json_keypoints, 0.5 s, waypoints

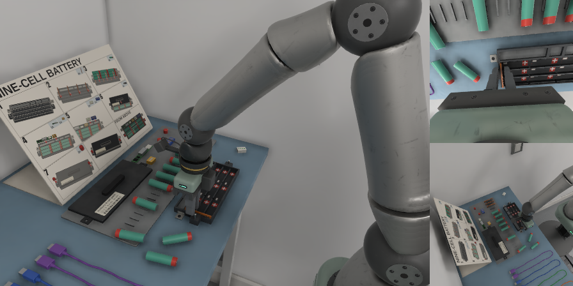R 448 -62 831, 0 0 -100, 0 -100 0, 13. Camera 229 459 1379, 27 -80 -54, -93 -37 8
{"arm": {"points": [447.7, -62.7, 951.0, 448.0, -46.2, 831.1, 448.1, -78.7, 831.0]}}

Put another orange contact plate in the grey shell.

{"arm": {"points": [524.9, -239.1, 969.9, 525.4, -221.1, 849.9, 525.4, -256.7, 849.8]}}
